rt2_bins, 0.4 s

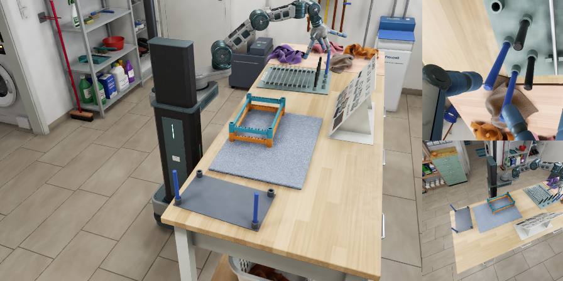R 498 -625 1066, 25 -35 -91, 82 57 1, 41, tips 0 -29 158, 124 0 138, 0 30 158, -124 0 138. Base. Camera -1639 -925 1812, 75 37 -55, 42 -91 -4

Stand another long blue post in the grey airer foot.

0 128 128 128 128 128 128 191 128 128 128 128 128 128 128 128 128 128 128 128 141 128 127
